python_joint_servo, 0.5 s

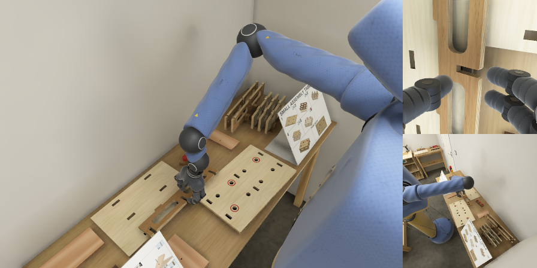R joints 93 13 -118 116 -66 -27 7, 634 48 109, 30 3 -95, -95 -7 -30, 38, tips 0 -31 177, 15 28 178, -15 29 178. Torso joints 854. Base. Camera 45 472 1083, 56 -49 -67, -70 -72 -5
arm.servo_j([1.621, 0.222, -2.067, 2.025, -1.144, -0.472, 0.117])
arm.gripper.move(0.038)
arm.move_thumb(0.000, -0.031, 0.177)
arm.move_index(0.015, 0.028, 0.178)
arm.move_middle(-0.015, 0.029, 0.178)
torso.move(0.854)
base.move(0.000, 0.000, 0.000)

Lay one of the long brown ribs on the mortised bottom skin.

arm.servo_j([1.590, 0.069, -2.209, 2.120, -1.276, -0.883, 0.462])
arm.gripper.move(0.024)
arm.move_thumb(0.000, -0.027, 0.176)
arm.move_index(0.015, 0.024, 0.177)
arm.move_middle(-0.015, 0.023, 0.177)
torso.move(0.849)
